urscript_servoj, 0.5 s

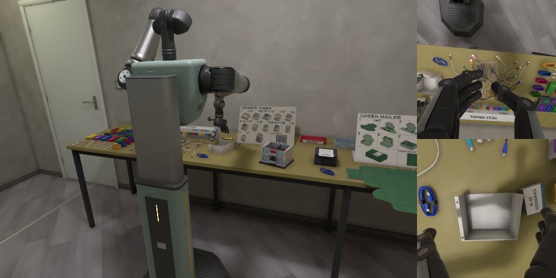R joints 81 4 -102 56 -72 0 153, 612 -19 96, 2 4 -100, 98 -18 1, 126, tips 0 -96 131, 23 95 133, 0 95 133, -23 95 133. L joints 153 -16 146 133 31 27 80, 399 333 334, 0 1 -100, -1 100 1, 15, tips 0 17 144, 23 -15 146, 0 -16 146, -23 -15 146. Torso joints 829. Base. Camera -975 -590 659, 88 36 -32, 37 -93 -4
servoj([1.4155, 0.0722, -1.7809, 0.9775, -1.2533, 0.0023, 2.6767]) # right
rq_move(0) # right
set_thumb([0.000, -0.096, 0.131]) # right
set_index([0.023, 0.095, 0.133]) # right
set_middle([0.000, 0.095, 0.133]) # right
set_ring([-0.023, 0.095, 0.133]) # right
servoj([2.6749, -0.2847, 2.5501, 2.3226, 0.5380, 0.4749, 1.3964]) # left
rq_move(224) # left
set_thumb([0.000, 0.017, 0.144]) # left
set_index([0.023, -0.015, 0.146]) # left
set_middle([0.000, -0.016, 0.146]) # left
set_ring([-0.023, -0.015, 0.146]) # left
set_torso([0.829])
set_base([0.000, 0.000, 0.0000])

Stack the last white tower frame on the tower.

servoj([1.4039, 0.0107, -1.7740, 0.8851, -1.2519, 0.0053, 2.7084]) # right
set_thumb([0.000, -0.096, 0.130]) # right
set_middle([0.000, 0.094, 0.133]) # right
set_ring([-0.023, 0.095, 0.132]) # right
servoj([2.6749, -0.2836, 2.5492, 2.3220, 0.5384, 0.4759, 1.3955]) # left
rq_move(223) # left
set_thumb([0.000, 0.018, 0.144]) # left
set_ring([-0.023, -0.016, 0.146]) # left
set_base([0.000, 0.000, -0.0002])
